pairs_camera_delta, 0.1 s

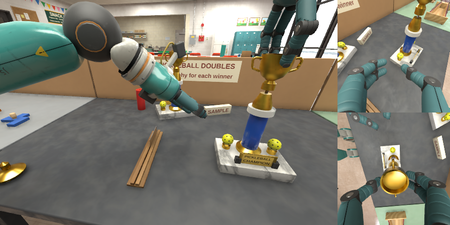R 219 -112 275, 3 90 44, 20 -44 87, 50, tips 0 -33 145, 12 33 146, -12 34 146. L 62 -8 324, 70 43 57, 42 40 -82, 30, tips 0 24 146, 12 -23 146, -12 -23 147. Base. Head 9 26. Camera 1049, 0 -90 -44

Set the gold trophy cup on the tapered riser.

R: position x=+0 y=+5 z=+3 grip=-15 thumb thumb_x=+0 thumb_y=+24 thumb_z=-7 index index_x=+0 index_y=-19 index_z=-4 middle middle_x=+0 middle_y=-20 middle_z=-4 | L: position x=+0 y=+0 z=+0 grip=-1 thumb thumb_x=+0 thumb_y=-1 thumb_z=-1 index index_x=+0 index_y=+0 index_z=+0 middle middle_x=+0 middle_y=+0 middle_z=+0 | base forward=+0 left=+0 turn_left=+0.0 | head pan=+0.1 tilt=-0.1
